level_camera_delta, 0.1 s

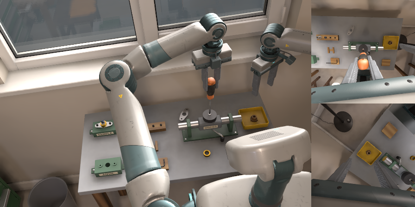R 333 968 907, 0 100 0, -82 0 -57, 78. L 109 854 831, -1 100 -1, 97 1 25, 31. Base. Camera 1151, -9 74 66, 99 11 0

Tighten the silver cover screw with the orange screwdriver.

R500500500 L500491500501488500491 B500500500
